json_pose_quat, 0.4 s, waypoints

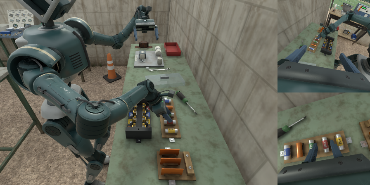R 559 -160 60, 56 0 -83, 0 -100 0, 42. L 453 193 330, 12 -86 -50, -99 -15 3, 110. Camera 437 -706 623, -3 80 -61, 100 3 -2
{"right": {"position": [0.559, -0.160, 0.060], "rotation": [0.000, -0.956, 0.000, -0.294], "gripper": 0.042}, "left": {"position": [0.453, 0.193, 0.330], "rotation": [0.336, 0.662, -0.558, 0.371], "gripper": 0.110}}

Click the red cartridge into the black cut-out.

{"right": {"position": [0.564, -0.162, 0.029], "rotation": [-0.002, -0.954, 0.000, -0.299]}, "left": {"position": [0.454, 0.193, 0.330]}}
